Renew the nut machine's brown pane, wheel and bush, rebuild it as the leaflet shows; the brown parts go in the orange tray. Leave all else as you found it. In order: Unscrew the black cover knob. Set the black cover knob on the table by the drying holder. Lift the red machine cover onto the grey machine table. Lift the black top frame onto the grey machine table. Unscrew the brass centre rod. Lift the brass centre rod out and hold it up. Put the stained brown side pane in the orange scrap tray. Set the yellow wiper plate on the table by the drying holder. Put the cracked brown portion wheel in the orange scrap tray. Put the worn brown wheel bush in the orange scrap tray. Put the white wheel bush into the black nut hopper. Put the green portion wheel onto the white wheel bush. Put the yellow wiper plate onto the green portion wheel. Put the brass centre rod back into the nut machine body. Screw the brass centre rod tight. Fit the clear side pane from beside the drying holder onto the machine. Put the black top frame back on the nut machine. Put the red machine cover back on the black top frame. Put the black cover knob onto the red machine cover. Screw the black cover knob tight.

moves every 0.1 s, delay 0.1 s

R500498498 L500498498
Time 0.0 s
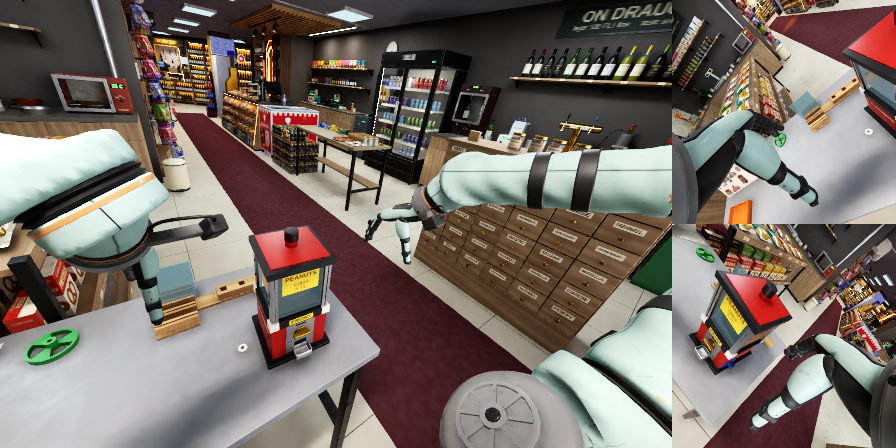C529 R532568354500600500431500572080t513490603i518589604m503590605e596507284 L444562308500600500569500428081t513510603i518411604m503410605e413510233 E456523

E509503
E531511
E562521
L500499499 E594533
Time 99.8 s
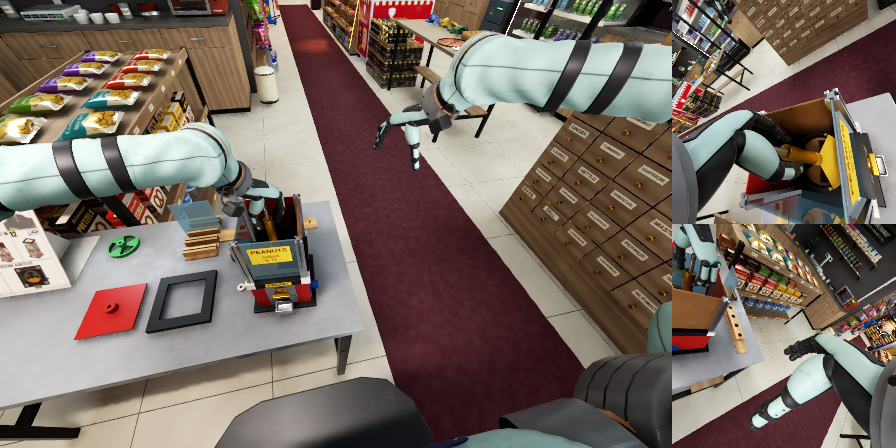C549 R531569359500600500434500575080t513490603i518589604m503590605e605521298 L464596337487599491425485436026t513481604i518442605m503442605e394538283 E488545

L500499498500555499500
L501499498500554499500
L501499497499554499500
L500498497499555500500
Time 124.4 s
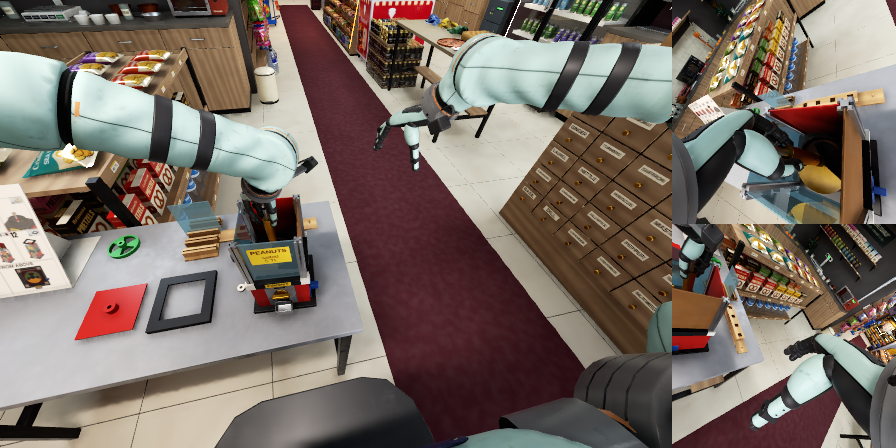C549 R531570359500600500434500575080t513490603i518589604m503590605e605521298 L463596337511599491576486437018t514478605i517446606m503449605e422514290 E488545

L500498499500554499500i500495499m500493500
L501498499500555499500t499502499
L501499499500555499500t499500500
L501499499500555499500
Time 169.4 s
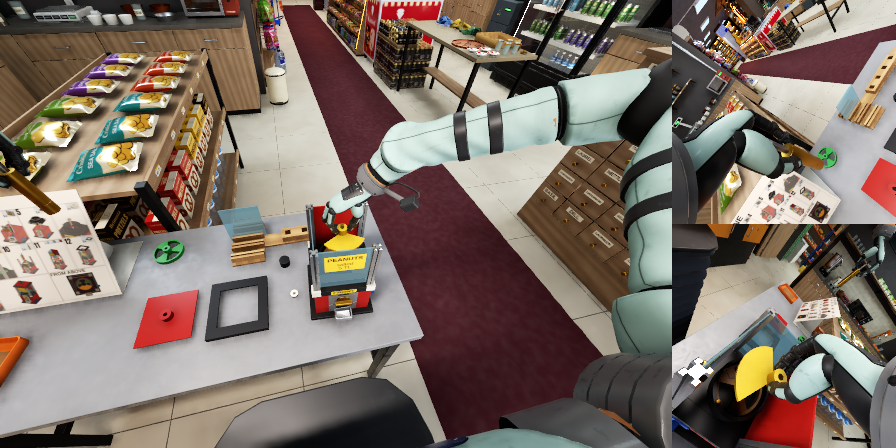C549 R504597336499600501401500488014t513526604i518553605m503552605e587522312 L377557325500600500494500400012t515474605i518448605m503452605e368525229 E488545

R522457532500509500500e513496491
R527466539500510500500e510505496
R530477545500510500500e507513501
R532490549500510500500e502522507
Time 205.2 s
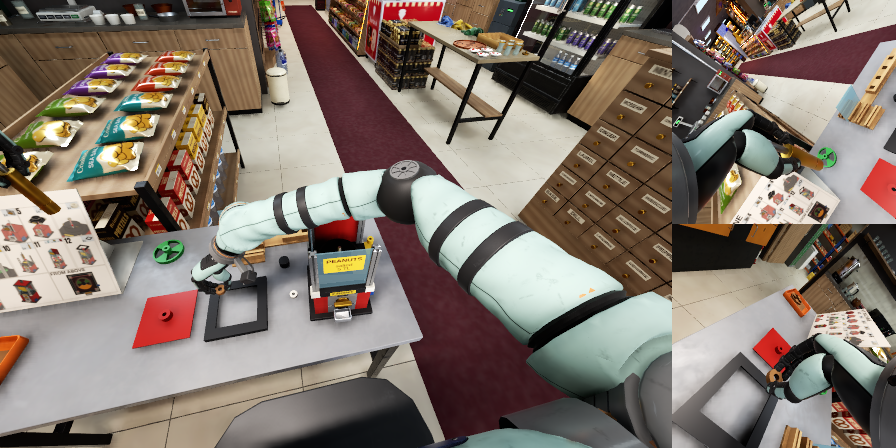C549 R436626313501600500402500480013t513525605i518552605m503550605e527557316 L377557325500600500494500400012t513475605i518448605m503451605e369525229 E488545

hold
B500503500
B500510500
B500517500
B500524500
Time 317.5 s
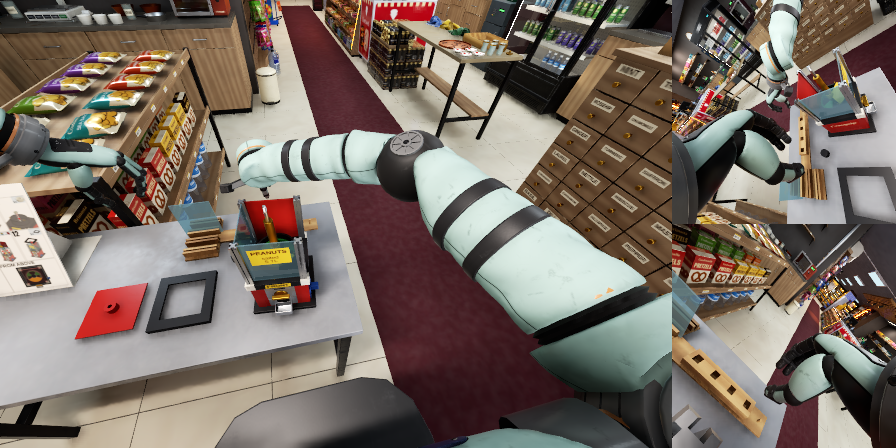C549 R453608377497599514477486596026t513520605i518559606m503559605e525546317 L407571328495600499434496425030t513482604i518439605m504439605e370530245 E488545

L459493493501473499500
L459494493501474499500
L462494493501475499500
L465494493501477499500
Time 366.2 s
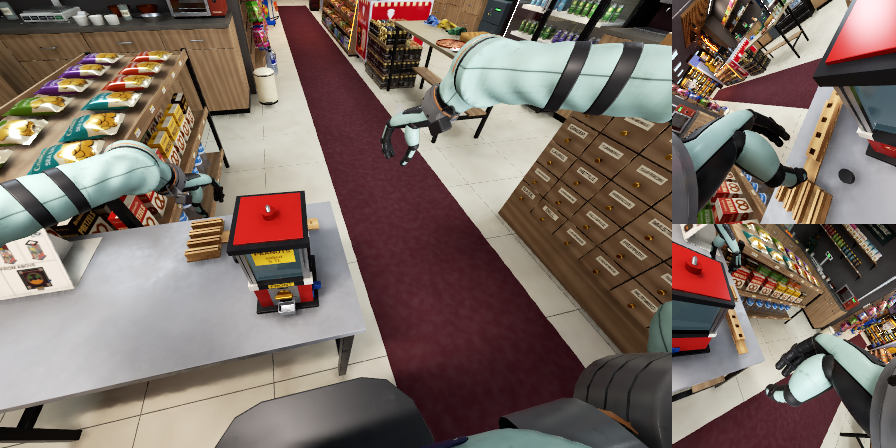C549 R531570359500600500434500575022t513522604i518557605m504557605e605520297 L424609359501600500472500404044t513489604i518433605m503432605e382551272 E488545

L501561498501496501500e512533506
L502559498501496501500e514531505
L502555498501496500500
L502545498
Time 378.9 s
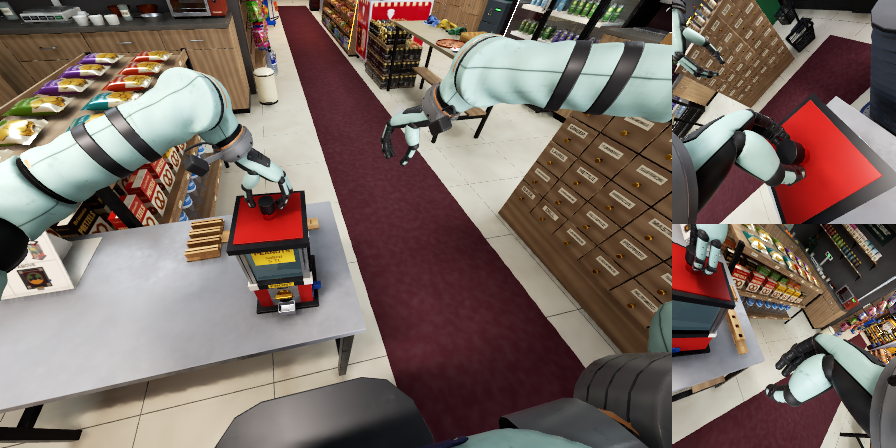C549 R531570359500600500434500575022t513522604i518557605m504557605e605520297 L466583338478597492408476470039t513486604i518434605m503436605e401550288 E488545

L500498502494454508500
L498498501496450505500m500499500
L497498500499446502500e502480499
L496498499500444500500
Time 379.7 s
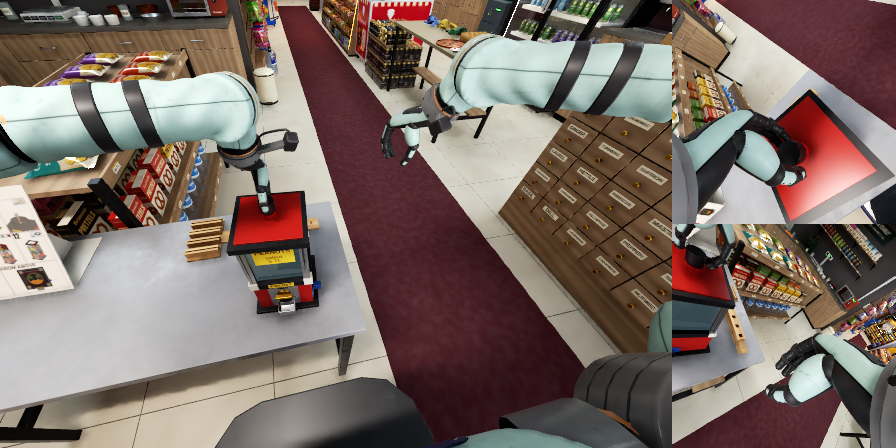C549 R531570359500600500434500575022t513522604i518557605m504557605e605520297 L465583338513593466533464413039t513487604i518435605m503435605e406527288 E488545

L497498497501444501500
L498498496500444501500
L499498496500448500500
L499499497500467500500
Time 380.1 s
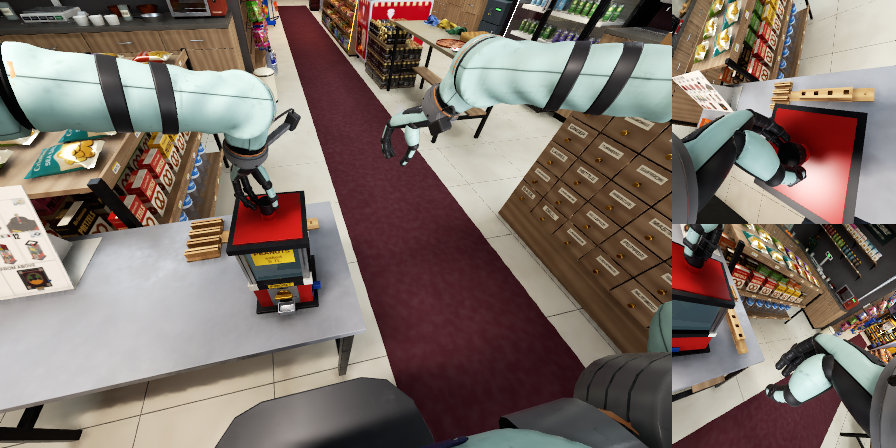C549 R531570359500600500434500575022t513522604i518557605m504557605e605520297 L465583338533593488588464467039t513487604i518435605m503435605e414515288 E488545

hold
hold
hold
Lt500495500i500505500m500504500
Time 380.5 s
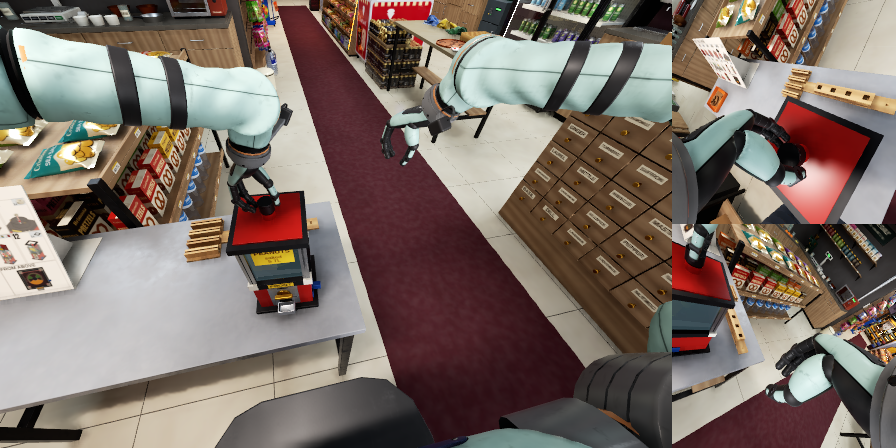C549 R531570359500600500434500575022t513522604i518557605m504557605e605520297 L465583338535594494592465485039t513487604i518435605m503435605e418512288 E488545

hold
Lt500499500i500505500m500504500
Lt500501500i500505500m500504500
Li500501500m500504500
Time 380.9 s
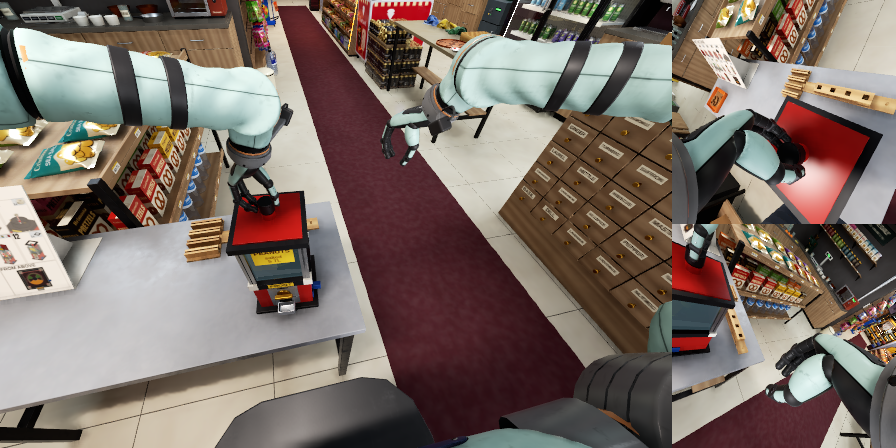C549 R531570359500600500434500575022t513522604i518557605m504557605e605520297 L465583338535594494592465484033t513485605i518439605m503439605e418512288 E488545

Lm500504501
Lm500504501
Lm500505500
Lt500494499i500504499m500501499
Lt501489498i500507498m500502498
Lt501485497i499509498m501504498
Lt501488498i499507498
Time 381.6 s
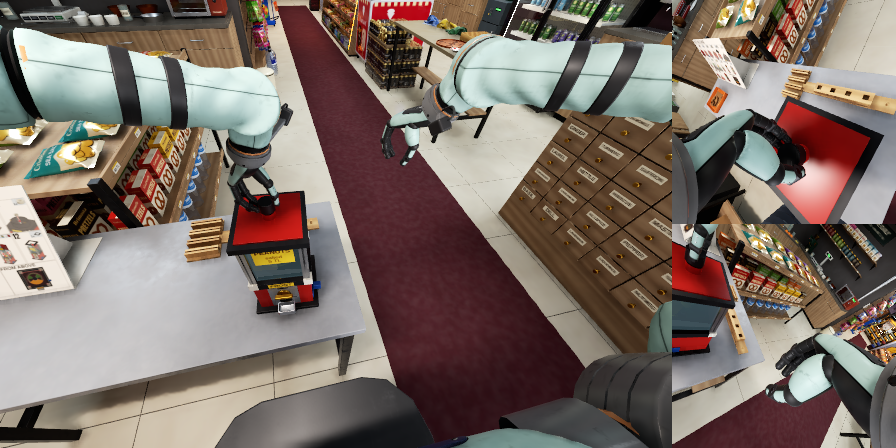C549 R531570359500600500434500575022t513522604i518557605m504557605e605520297 L465583338535594494592465484030t513484604i518441605m503443605e418512288 E488545

L500498499500513500500t500492499i499505499m500503499
L500498500500536500500
L500498501500551499500i500506499m500504499
L501498501500556499500t499492499i500507499e474529500
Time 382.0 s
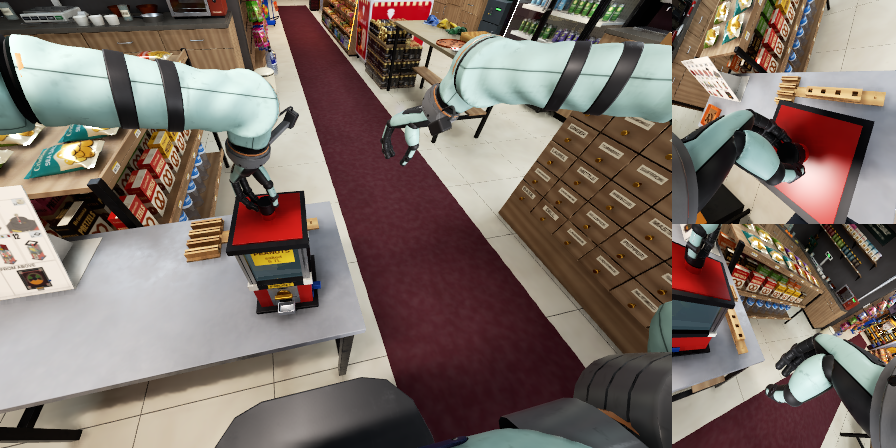C549 R531570359500600500434500575022t513522604i518557605m504557605e605520297 L465583338532594485585465461029t514483604i517441605m503442605e415515288 E488545

L502499500500557499500t499490498i500508498
L502499500500557499500t499489498i500509498m501505498
L502498499500557499500t499488498
L502498498500557499500
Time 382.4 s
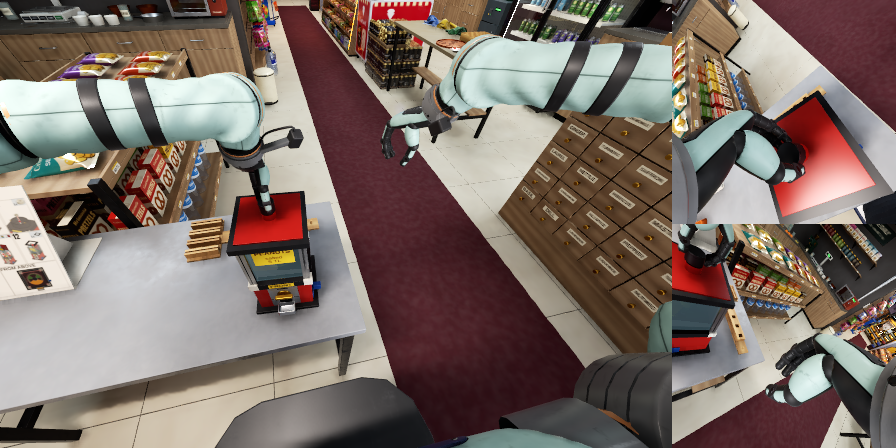C549 R531570359500600500434500575022t513522604i518557605m504557605e605520297 L465583338510593465526464410028t514483604i518442605m503443605e406527288 E488545

L502499497500557499500
L501499497500557499500
L501499496500557499500
L501499496500557500500
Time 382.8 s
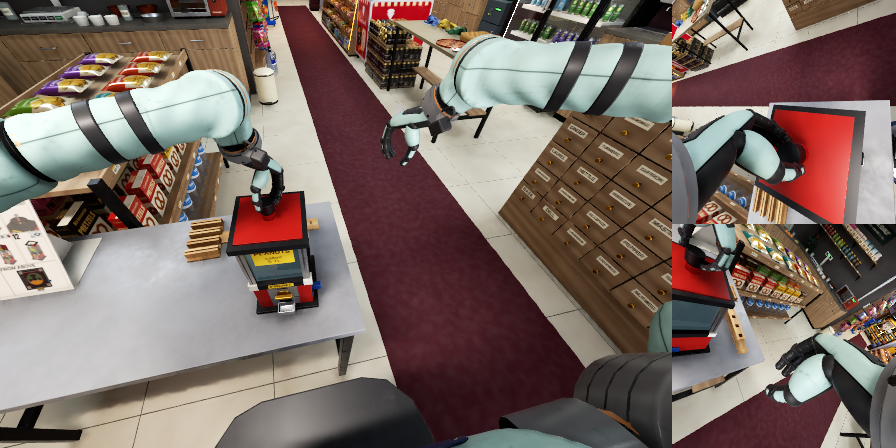C549 R531570359500600500434500575022t513522604i518557605m504557605e605520297 L466583338480593471447465423028t514483605i518441605m504442605e403539288 E488545

L500499496499557500500
L499499495499557500500e515517508
L498499495500557500500e517516508
L498499496500557500500
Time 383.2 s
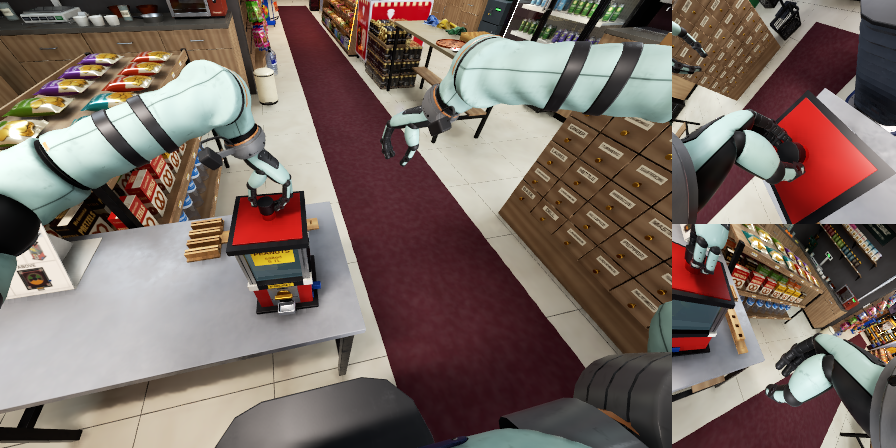C549 R531570359500600500434500575022t513522604i518557605m504557605e605520297 L466583338465594496407465491028t514482605i518441605m504442605e407547291 E488545

L497499496500557501500
L496499496500557501500
L496499497500557501500
L496499498501557501500
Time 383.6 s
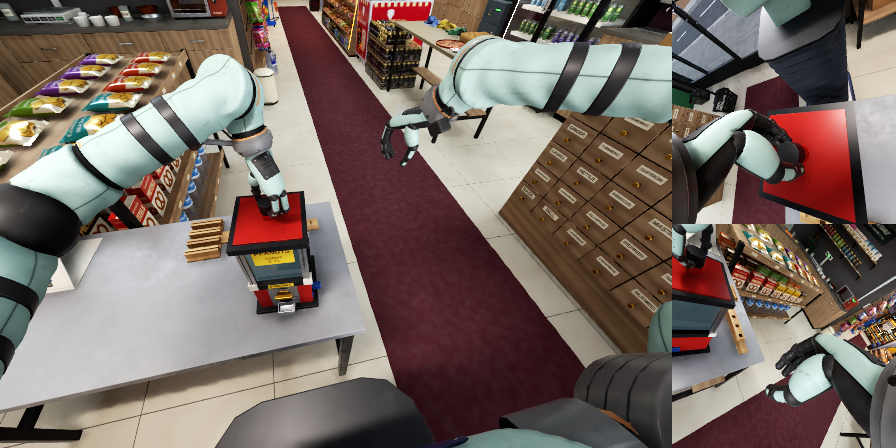C549 R531570359500600500434500575022t513522604i518557605m504557605e605520298 L465583337475594525433465566028t513482604i518441605m504442605e413550294 E488545

L496499498501557501500e509484504
L496499499500557501500t498490498m500507498e505473502
L496498500500543501500e502478500
L498498499500520501500e502490500
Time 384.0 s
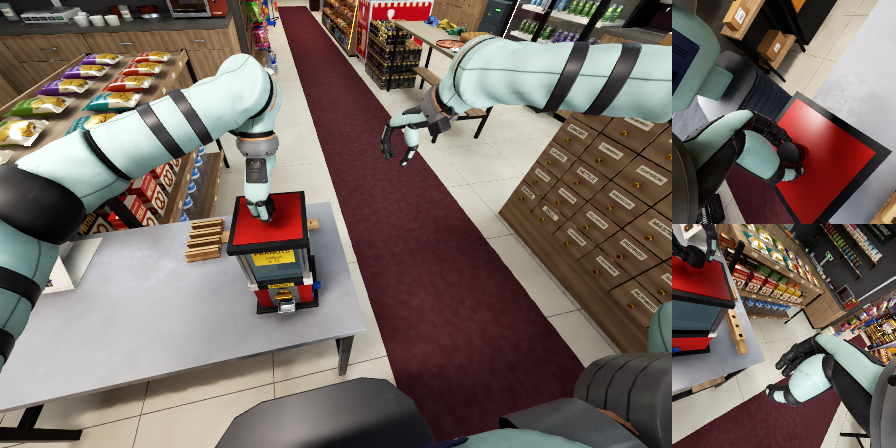C549 R531570359500600500434500575022t513522604i518557605m504557605e605520298 L465584337504594535508465593028t513482605i518441605m504442605e417543295 E488545

hold
Lt499491498i499507498m500505498
L499498499501500500500t499493498
Li500506499m500504499
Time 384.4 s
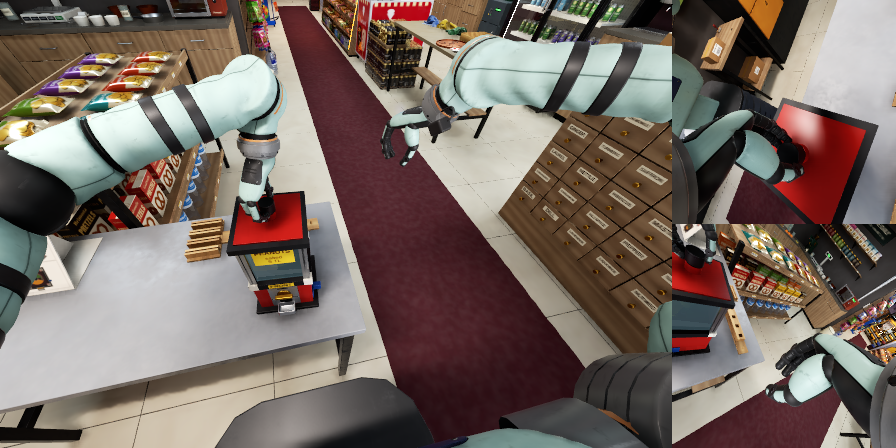C549 R531570359500600500434500575022t513522604i518557605m504557605e605520297 L465584337509594534525465590028t512483604i518441605m503442605e417541295 E488545

hold
Lt499496499i500503499m500502499
L499498499500498500500t500500501i499500500m500501500
L500498499500496500500t500501500i499499500m500499500
L500499499501493500500t500501500i500499500m500498500
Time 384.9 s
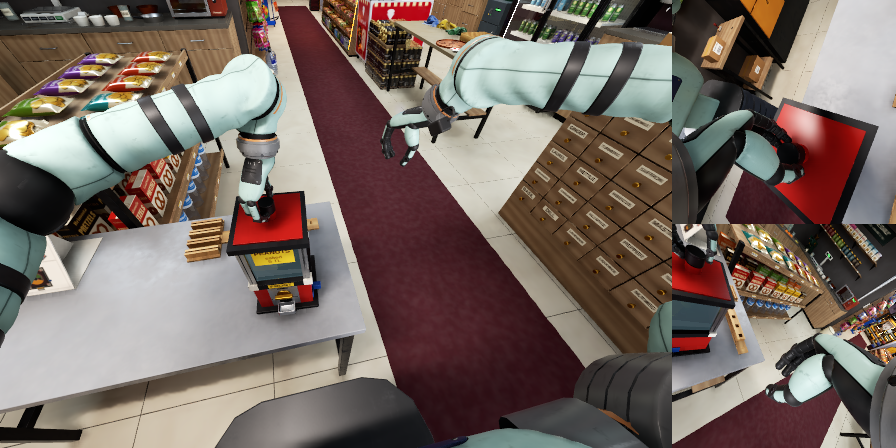C549 R531570359500600500434500575022t513522604i518557605m504557605e605520297 L465583337508594534523465591030t512484605i518440605m503441605e417541295 E488545

L500499499501481500500t500502500i500498500m500498500
L502499499500462500500t500503500i500498500m500498500
L503499499500450500500t500503500i500497500m500497500
L502499499500446500500m500496500
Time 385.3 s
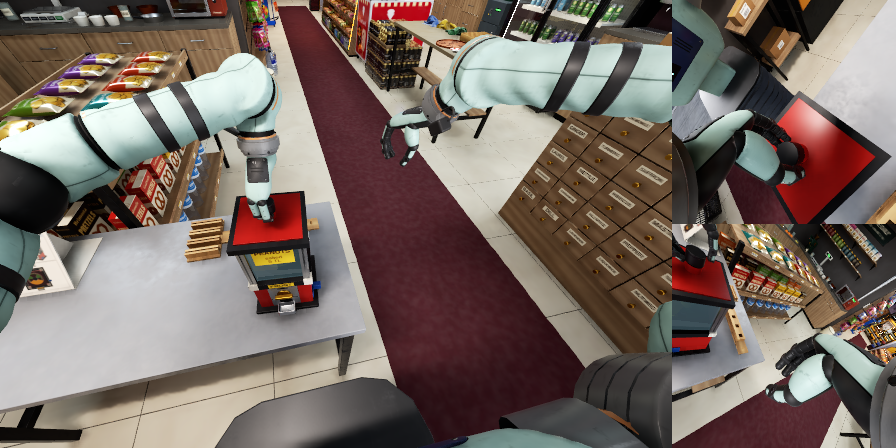C549 R531570359500600500434500575022t513522604i518557605m504557605e605520297 L465583337493594535484465592035t512486604i518438605m503438605e416540295 E488545

L501498500500446499500t500501500
L501498500501446499500i500499500
L500499500501445500500t500499500
L500499501500446500500
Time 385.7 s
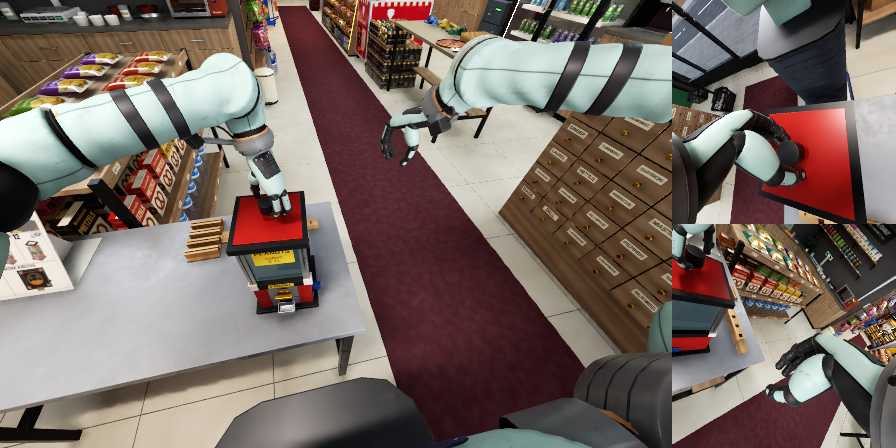C549 R531570359500600500434500575022t513522604i518557605m504557605e605520297 L466583337469593519421464550039t512487604i518436605m503435606e412537293 E488545

L500498502500446499500
L499498502501446499500
L498499501501446499500
L498499501500446499500
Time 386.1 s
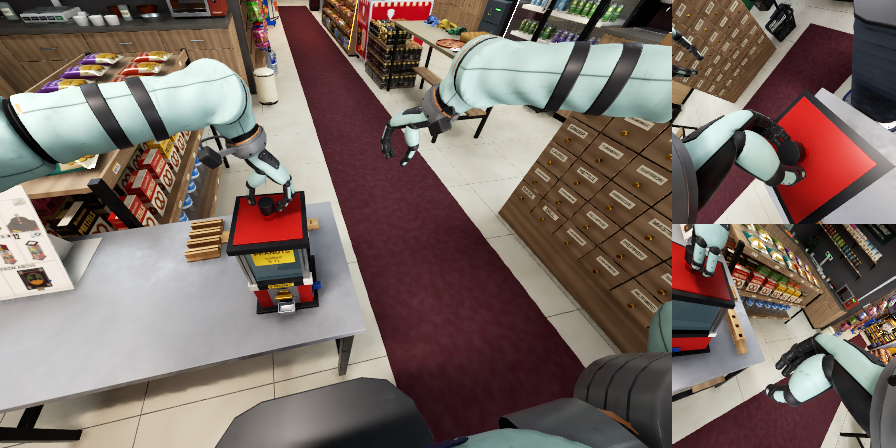C549 R531570359500600500434500575022t513522604i518557605m504557605e605520297 L466583338465593490410464475039t512486604i518435605m503435606e407532290 E488545

L498498501500446500500
L497498500500446500500e505472494
L497498500501446500500
L497498500501445500500
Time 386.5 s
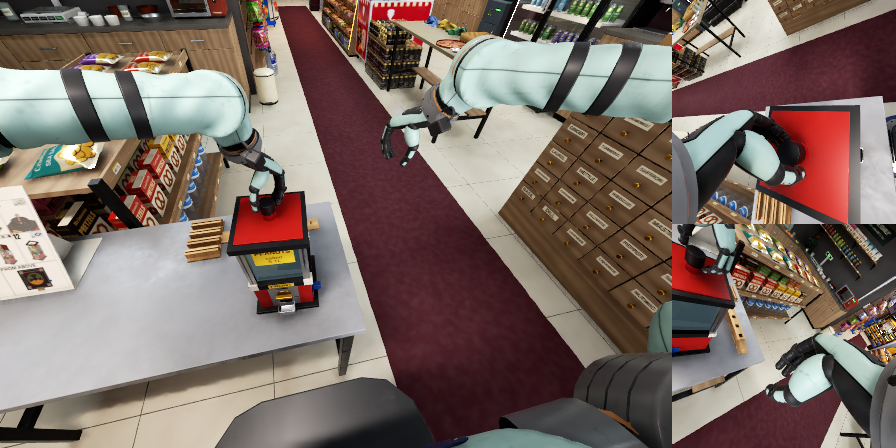C549 R531570359500600500434500575022t513522604i518557605m504557605e605520297 L465584338484593468458464417039t512486604i518435605m503435606e406521287 E488545

L497499499500445500500
L497498498500446500500
L497498498501446500500
L497498497501446500500
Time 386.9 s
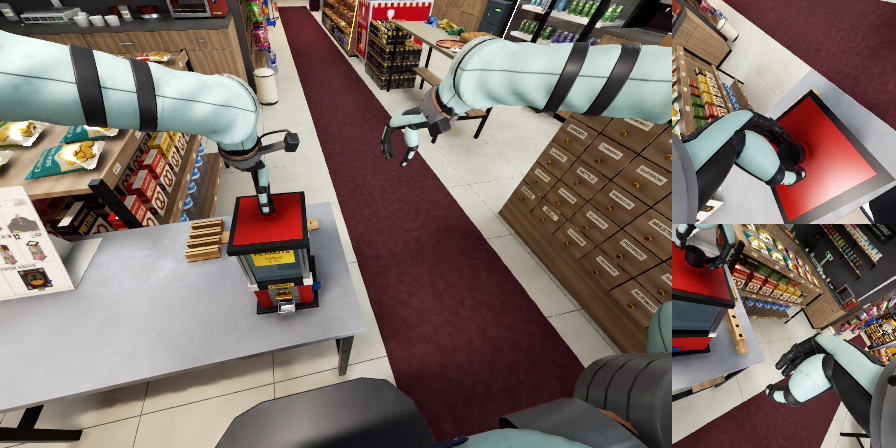C549 R531570359500600500434500575022t513522604i518557605m504557605e605520298 L465584338514593466534464413039t512486604i518435605m503435606e413510285 E488545

L497498496500445500500
L498498496500445501500e534484499
L498498496500446501500e535488500
L499499496500446500500
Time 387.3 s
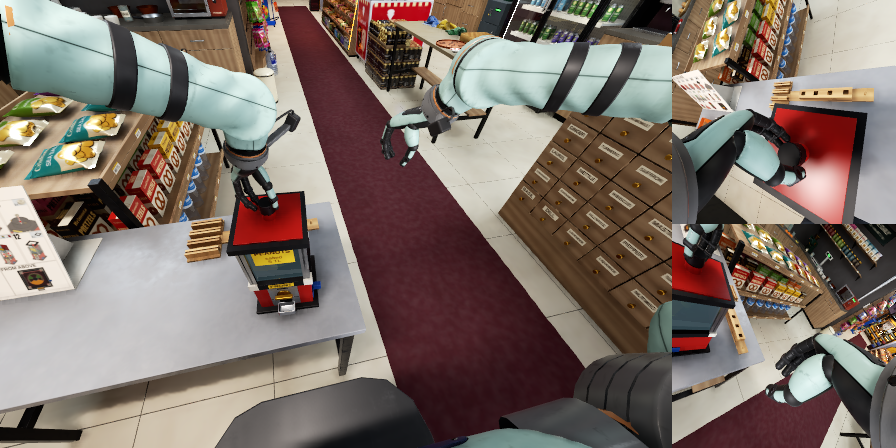C549 R531570359500600500434500575022t513522604i518557605m504557605e605520297 L465583338534593488588464468039t512486604i518435605m503435606e426501284 E488545

L500499496500459500500
L500498497500481501500
hold
hold
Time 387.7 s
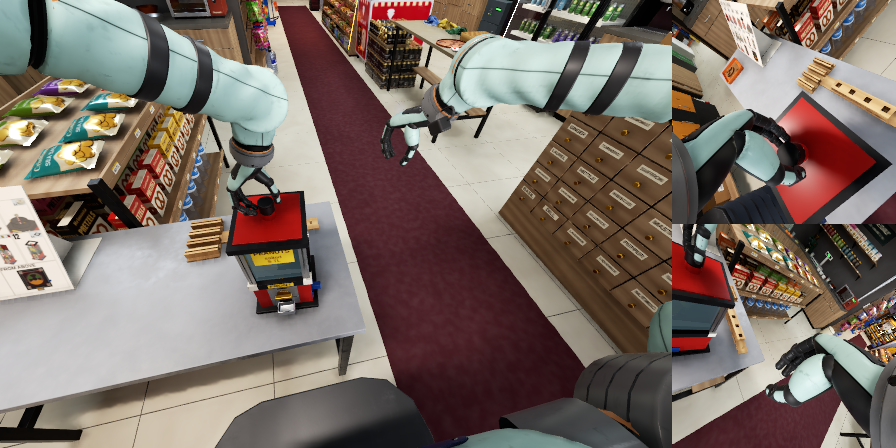C549 R531570359500600500434500575022t513522604i518557605m504557605e605520297 L465583338535594505593465512039t512486604i518435605m503435606e435498283 E488545

L499499499
Lt500495500i500505500m501506500
hold
Lt500495500i500505500m500506500
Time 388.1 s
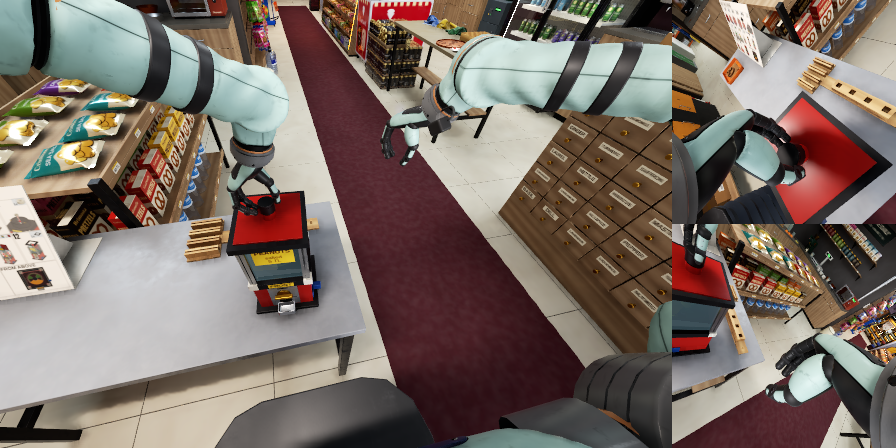C549 R531570359500600500434500575022t513522604i518557605m504557605e605520297 L465583338535594505593465512034t512484604i518438605m503438606e435498284 E488545

Lt500501500i500505500m500506500
Lt501500500i500501500m500501500
Lt501494499i500503499m500501499
Lt501487498i500505499m500502499
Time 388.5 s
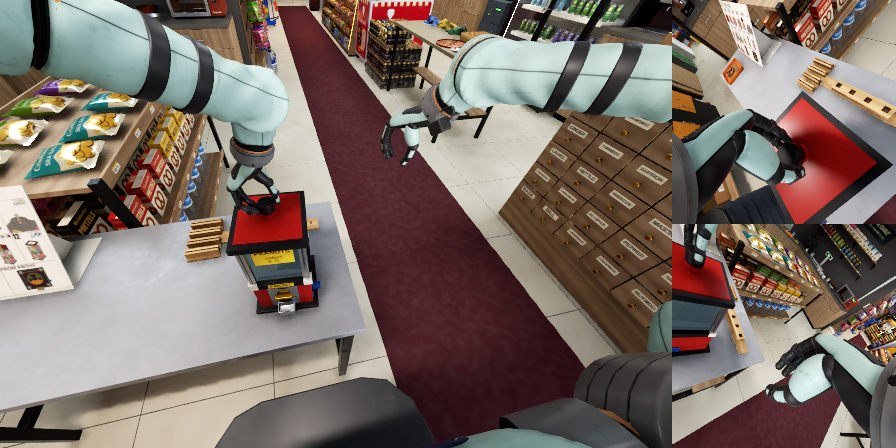C549 R531570359500600500434500575022t513522604i518557605m504557605e605520297 L465583338535594505593465512031t513484605i518441605m504441606e435498284 E488545

Lt501484496i499507498m500504498
L499499499500513499500t501486497
L498499500500536499500t501486497i499509498m500506498
L499499501500551499500t500487497
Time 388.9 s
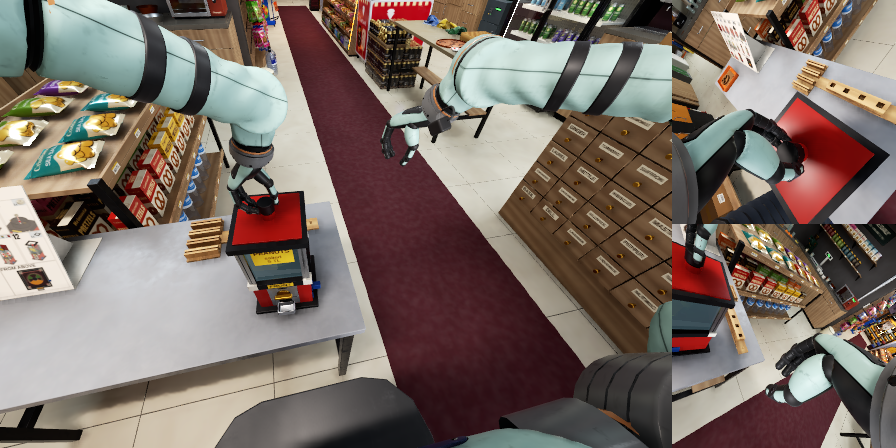C549 R531570359500600500434500575022t513522604i518557605m504557605e605520297 L465583338535594499593465497027t513481604i517441605m503441605e433499284 E488545

L499498501500556499500i500509498
L500498501500557499500m501505499
L501499501500557500500
L501499500500557499500
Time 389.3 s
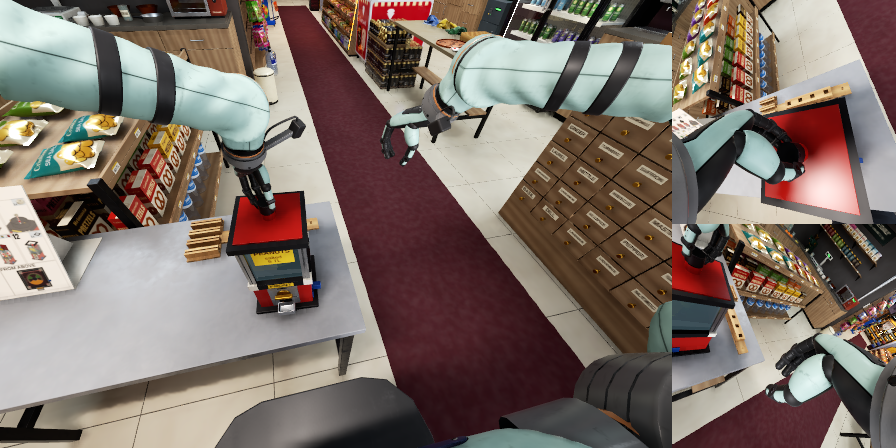C549 R531570359500600500434500575022t513522604i518557605m504557605e605520297 L465583338522593472559464428027t514482604i518442605m503442605e421504284 E488545

L502499499500557499500
L502499499500557499500t498486497e478526503
L502499498500557499500
L502499498500557499500
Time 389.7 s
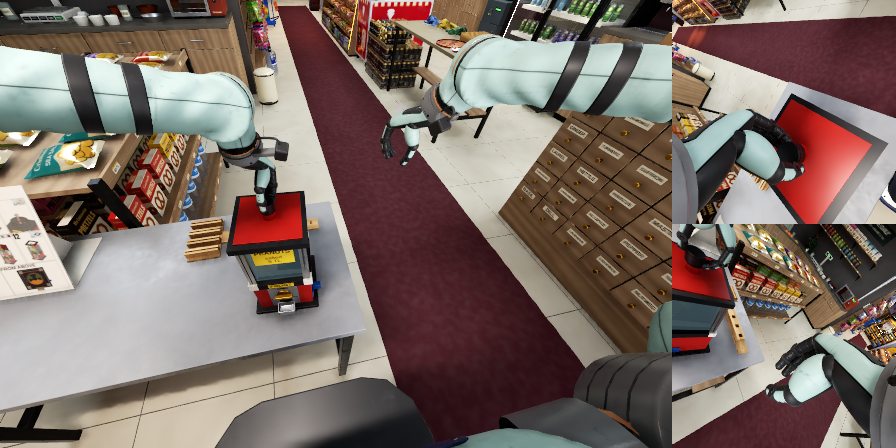C549 R531570359500600500434500575022t513522604i518557605m504557605e605520297 L466584338493593465483464408027t514482604i518442605m504442605e410514285 E488545

L501499497499557499500
L500499497499557499500
L500499497500557500500
L499499496500557500500
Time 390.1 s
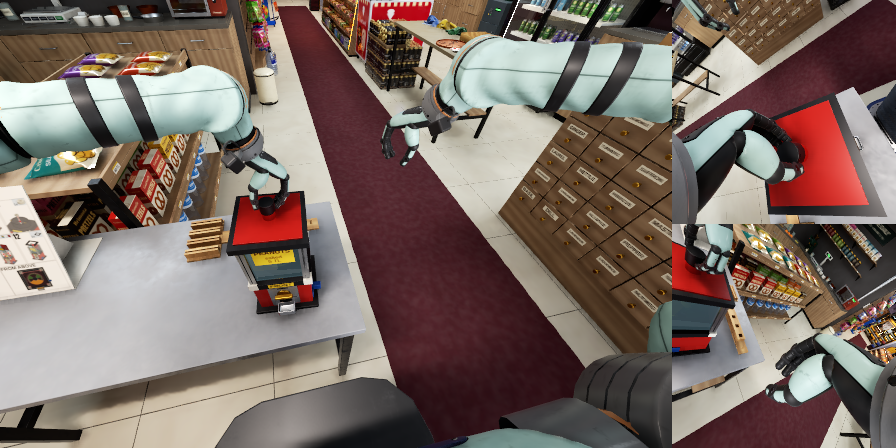C549 R531570359500600500434500575022t513522604i518557605m504557605e605520297 L466584338469593483419464454027t513482604i518441605m504442606e405527288 E488545

L499499496499557500500
L499499496499557500500
L498499496500557500500
L497499496500557501500
